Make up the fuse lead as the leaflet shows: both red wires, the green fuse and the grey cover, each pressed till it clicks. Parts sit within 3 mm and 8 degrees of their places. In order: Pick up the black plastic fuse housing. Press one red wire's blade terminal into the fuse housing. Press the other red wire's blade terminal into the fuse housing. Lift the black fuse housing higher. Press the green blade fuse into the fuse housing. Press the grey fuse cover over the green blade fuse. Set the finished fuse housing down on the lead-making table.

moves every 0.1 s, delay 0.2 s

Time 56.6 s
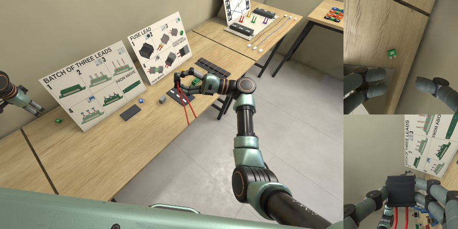C555 R503607358402501521501600500033t500476645i512527647m488525646e554620267 L346636349476593528419465547037t500528629i512473631m488474631e362574253

hold
hold
R502499499 L502498497
hold
hold
R501498498
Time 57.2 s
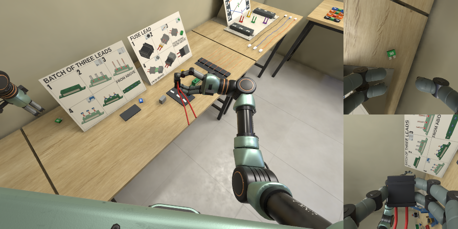C555 R503607358402501521501600500033t500476645i512527647m488525646e554620267 L346636349476593528420464548037t500528629i512473631m488474631e362573253

hold
R501499498
R501503499e500503502 L500502498e501506500
R501510499e500509502 L501508498e501512500
R501517499e500516502 L501516498e501520500
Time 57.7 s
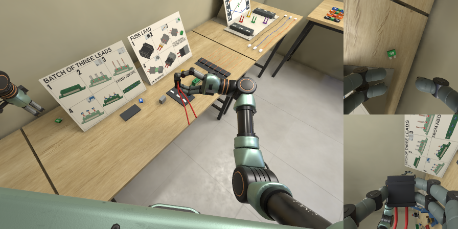C555 R503607358402501521501600500033t500476645i512527647m488525646e554620267 L346636349476593528420464548037t500528629i512473631m488474631e362573253

R501523499e500520501 L501523499e502528500
R501525499e500521501 L500525499e503530501
R501523499e500521501 L501522499e502526500
R501521498e500521501 L501520498e501524500
R501520498e500521501 L501519498e501523500
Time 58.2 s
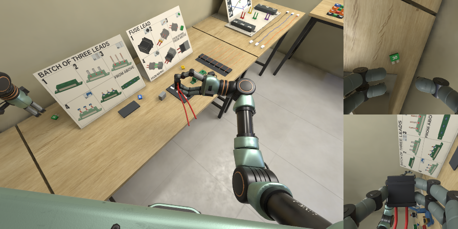C555 R503609358402501521501600500033t500476645i512527647m488525646e554619267 L346638349476593528420464548037t500528629i512473631m488474631e362574253

R501520498e500521502 L501519498e501524500
R501521499e500521502 L501520498e501524500
R501520499e500521502 L501520499e501524500
R501519499e500521502 L501519499e501523500
R501518499e500520502 L500518498e500522501
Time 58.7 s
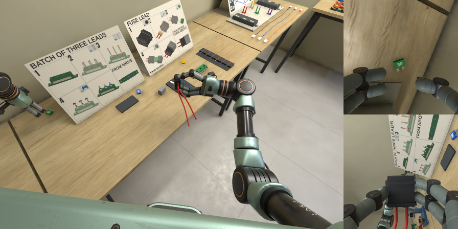C555 R503609358402501521501600500033t500476645i512527647m488525646e554619267 L346638349476593528420464547037t500528629i512473631m488474631e362574253

R501516499e500520502 L500515498e499518500
R501509499e500515502 L501509498e499512500
hold
hold
hold
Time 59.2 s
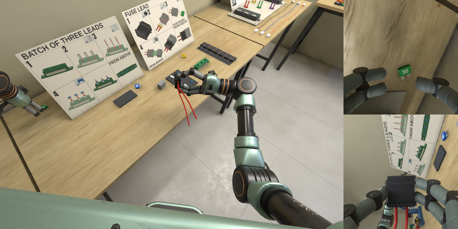C556 R503607358402501521501600500033t500476645i512527647m488525646e554620267 L346636349476593528419464547037t500528629i512473631m488474631e362573253

hold
R500500499
hold
L500499499
L499500500499500499500
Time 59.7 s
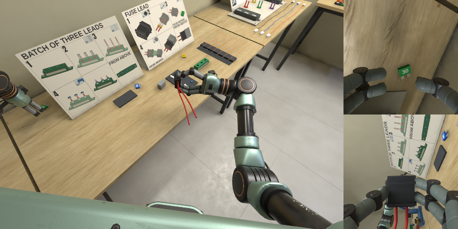C555 R503607358402501521501600500033t500476645i512527647m488525646e554620267 L346636349476593528420464548037t500528629i512473631m488474631e362573253

L496502502497500498500
L496506505495499495500
L496511508493499493500
L495514511491500492500
L495516512489500491500
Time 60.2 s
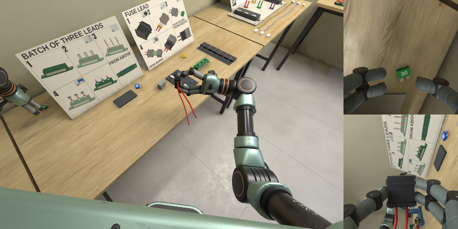C555 R503607358402501521501600500033t500476645i512527647m488525646e554620267 L345638351480595523417471548037t500528629i512473631m488474631e365581256

L495515512489499491500
L495514509491499493500
L496512507493500495500
L497510504495500497500
L499509503497500498500
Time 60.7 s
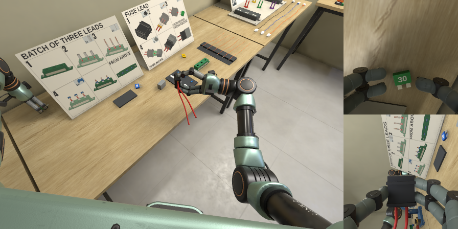C556 R503607358402501521501600500033t500476645i512527647m488525646e554620267 L342647356496600506414493551037t500528629i512473631m488474631e380590279

L499509501498499499500
L500509500
L501507499499500500500
L501505498
L501502499
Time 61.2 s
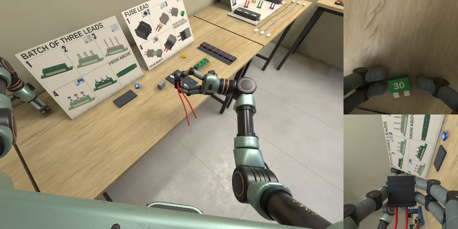C556 R503607358402501521501600500033t500476645i512527647m488525646e554620267 L341652357499600501414499551037t500528629i512473631m488474631e386583291

hold
hold
L501501498t500496500i500501500m500501500
Lt500493500i500510500m500510500
Li500510501
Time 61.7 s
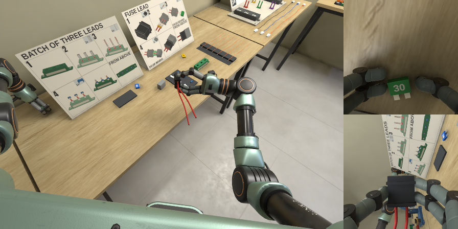C555 R503607358402501521501600500033t500476645i512527647m488525646e553620267 L341653358500600501414499551037t500528629i512474630m488474630e387581294

Li500504501m500504501
Lt500503501i500504501m500499501
Lt500497497i500503498m500504498
L501501497t500490494i500508496m500510495
Lt500484491i500511494m500514493
Lt500486493
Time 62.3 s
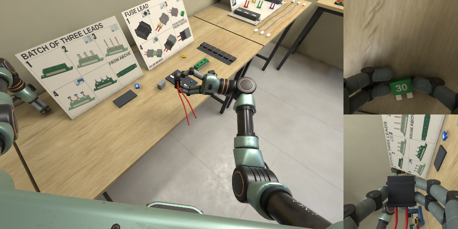C555 R503607358402501521501600500033t500476645i512527647m488525646e553620267 L341653358500600501414499551024t500523629i512483630m488480630e387582293

Lt500484492i500508497m500517493
Li500505499m500518493
L501499497t500485493i500503501m500518494
L502498496t500487493i500500502m500517494
L502496496501499500500t500490495i500497503m500515495
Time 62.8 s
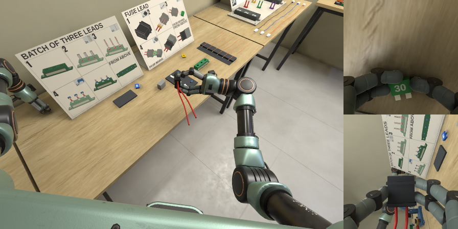C555 R503607358402501521501600500033t500476645i512527647m488525646e554620267 L341653358500600501414499551016t500520629i512495624m488479630e387582292

L502494495t500494496i500495502m500513495
L503487492501498500500t500496498i500494503m500511496
L506480487500496499500t500498498i500494502m500510496
L513474478498492494500t500498499i500495502m500508497
L520470470496487489500t500498499m500507497
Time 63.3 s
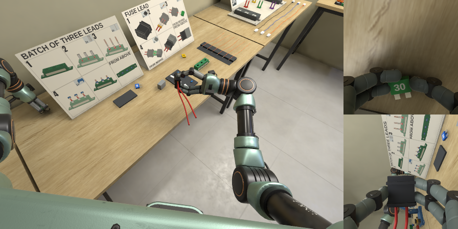C556 R503607358402501521501600500033t500476645i512527647m488525646e554620267 L342651356500600502413499550017t500520629i512492627m488480632e384586287

L525469463492482485500
L528472461489478483500t500496498m500507497
L532474463487476483500t500495498i500501500m500508497
L534476467485474484500t500494497i500502499m500509496
L537477472484474485500t500493497m500510496
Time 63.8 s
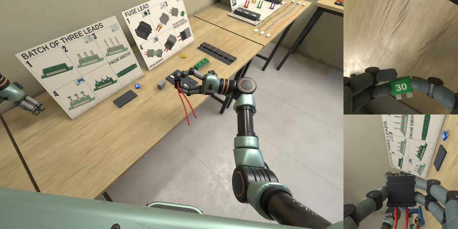C555 R503607358402501521501600500033t500476645i512527647m488525646e554620267 L352637341518598494405519526020t500521630i512487629m488481631e374586272

L539479477483474486500i500502499
L542480482482473487500
L544482488481473488500
L545484494481474489500
L546485499480475490500
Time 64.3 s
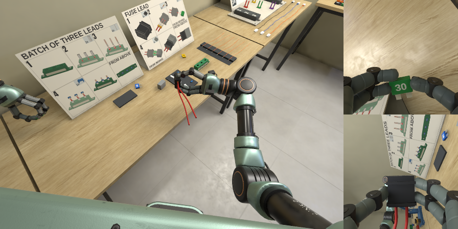C555 R503607358402501521501600500033t500476645i512527647m488525646e554620267 L372626328546587483413541475019t500521630i512489628m488481632e366581261

L547486504480475491500t500495498i500499501m500509496
L550487508480476491500
L550489511479476492500
L550490513479477492500
L551491516478478492500t500496498i500499500m500508496
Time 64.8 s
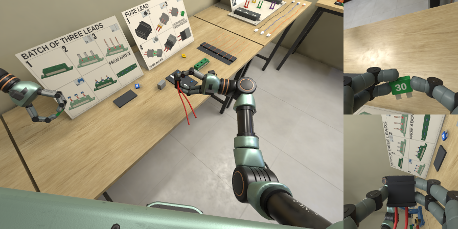C555 R503607358402501521501600500033t500476645i512527647m488525646e554620267 L396619329567571481441536427019t500521630i512489629m488481632e368585261

L551491519478479492500
L552492521478479492500
L553492522477479492500
L553493522476480491500t500495498m500509496
L552493524476481491500i500501500
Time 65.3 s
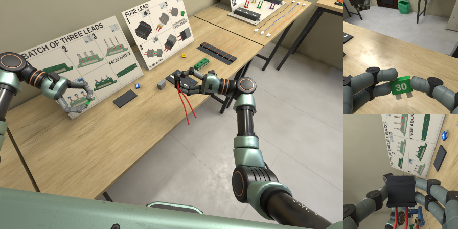C555 R503607358402501521501600500033t500476645i512527647m488525646e554620267 L422615338583554486478508403020t500521630i512488629m488481631e379597268

L552494525475482491500
L553493526475483490500
L553494526475485490500
L553495526474486490500
L554494527473486489500
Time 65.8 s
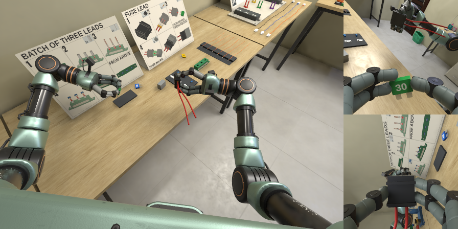C556 R503607358402501521501600500033t500476645i512527647m488525646e554620267 L450611352594535495508465407019t500521630i512489629m488481631e397609277

L553495527473487488500
L553495527473488488500
L553495526473490487500
L550495524474491488500
L546496519476493489500
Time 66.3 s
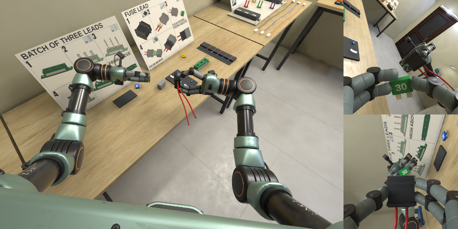C556 R503607358402501521501600500033t500476645i512527647m488525646e553620267 L477609366599515505515424436019t500521630i512489629m488481631e419614285

L536496510481495491500
L527497500486496493500
L515498494492497496500t500496498i500499500
L506499492
L501499494
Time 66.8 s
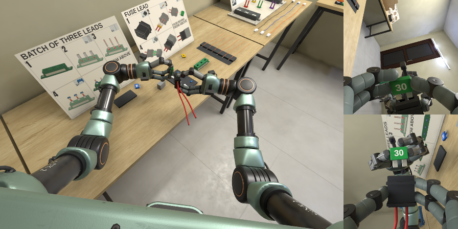C556 R503607358402501521501600500033t500476645i512527647m488525646e553620267 L498607375599500512504404471019t500521630i512489629m488481631e435615288

Lt500495498
hold
Lt500494498i500501500
hold
hold
hold
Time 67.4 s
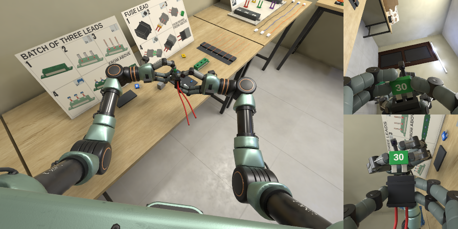C556 R503607358402501521501600500033t500476645i512527647m488525646e553620267 L500607373599499514503404474020t500521630i512488629m488481631e436616286

L499500500t500495498
hold
Li500499500
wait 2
L502499499500502500500
L504499499499505501500
L505499499498507502500
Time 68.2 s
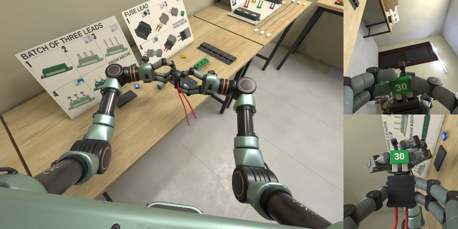C556 R503607358402501521501600500033t500476645i512527647m488525646e553620267 L499607373599499514503404474020t500521630i512488629m488481631e436616286

L503499497498505502500
L502499494
L501499492
L500498493
L500499493
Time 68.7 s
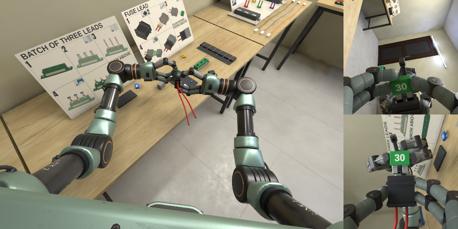C556 R503607358402501521501600500033t500476645i512527647m488525646e553620267 L501607372600501506503403476020t500521630i512488629m488481631e437614289

L500499493
Rt500521492i500480494m500484495 L501499492
Rt500524490i500477492m500482494 L501499492
Rt500527489i500475492m500480493 L501499491
Rt500528488i500474491m500478493 L501499491
